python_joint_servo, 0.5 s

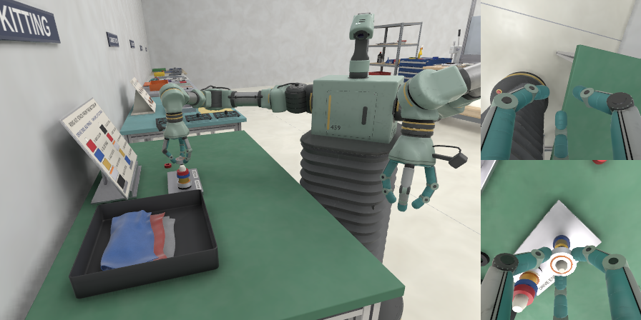R joints 76 80 -64 93 -137 127 -3, 406 -544 87, 0 0 -100, -87 50 0, 33, tips 0 -23 146, 20 13 146, -24 13 146. L joints 130 42 -127 117 -98 79 42, 468 220 140, 17 0 -99, 99 0 17, 38, tips 0 27 146, 23 -13 146, -23 -13 146. Torso joints 312. Base. Camera 1137 245 481, -77 -53 -37, -55 83 -5
right.servo_j([1.327, 1.400, -1.119, 1.631, -2.396, 2.224, -0.053])
right.gripper.move(0.033)
right.move_thumb(0.000, -0.023, 0.146)
right.move_index(0.020, 0.013, 0.146)
right.move_middle(-0.024, 0.013, 0.146)
left.servo_j([2.278, 0.731, -2.212, 2.039, -1.719, 1.387, 0.736])
left.gripper.move(0.038)
left.move_thumb(0.000, 0.027, 0.146)
left.move_index(0.023, -0.013, 0.146)
left.move_middle(-0.023, -0.013, 0.146)
torso.move(0.312)
base.move(0.000, 0.000, 0.000)

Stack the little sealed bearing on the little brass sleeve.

right.servo_j([1.285, 1.404, -1.114, 1.635, -2.368, 2.165, -0.018])
right.gripper.move(0.019)
right.move_thumb(0.000, -0.013, 0.142)
right.move_index(0.007, 0.006, 0.141)
right.move_middle(-0.009, 0.006, 0.140)
left.gripper.move(0.037)
left.move_thumb(0.000, 0.028, 0.146)
left.move_middle(-0.024, -0.013, 0.146)
